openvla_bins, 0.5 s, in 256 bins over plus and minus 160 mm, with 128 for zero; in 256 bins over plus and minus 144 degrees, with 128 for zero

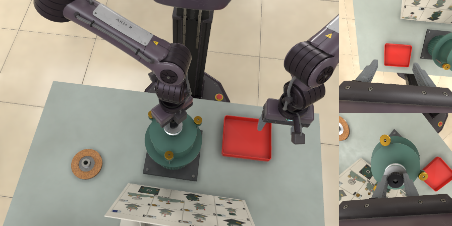R 9 26 976, 2 43 90, 78 -58 26, 34. L 295 41 891, 2 43 90, -99 -12 8, 79. Base. Camera 1178, -2 -43 -90

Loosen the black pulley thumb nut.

128 128 128 127 105 80 48 128 128 128 128 128 128 183 128 128 128
